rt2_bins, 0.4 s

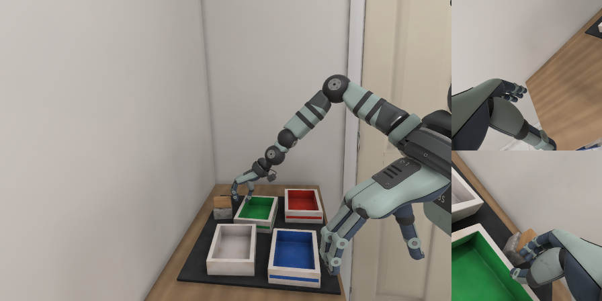R 577 -410 86, 15 -2 -99, 98 -14 16, 24, tips 13 20 105, 17 56 105, 3 57 106, -10 57 102. L 432 296 331, 0 0 -100, -100 0 0, 81, tips 13 10 103, 18 -89 104, 3 -89 105, -11 -90 102. Base. Camera 579 604 547, 4 -96 -26, -100 -3 -7

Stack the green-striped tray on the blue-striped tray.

0 127 127 114 128 128 128 192 128 129 128 128 128 128 128 127 128 128 128 128 128 128 128 128 128 128 0 128 128 128 128 128 128 128 128 128 128 128 128 128 128 128
